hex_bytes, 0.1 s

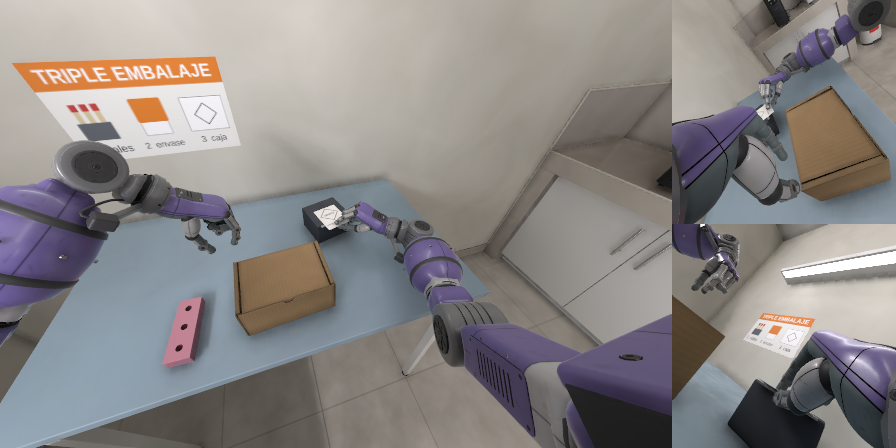R 12 449 497, -80 52 30, -49 -85 19, 0, tips 15 41 124, 16 54 126, 6 44 64, -10 42 56. L -237 344 318, 0 100 0, -86 0 -51, 17, tips 15 -24 124, 15 -69 125, 6 -43 74, -10 -40 66. Base. Camera 529, 0 67 74, 100 0 0

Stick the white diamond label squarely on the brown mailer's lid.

80087B7B3800800800FFF8008008008008008008008008008008008007F77A2827800800800DBF8008248007F37DC800800800800800800800800800800
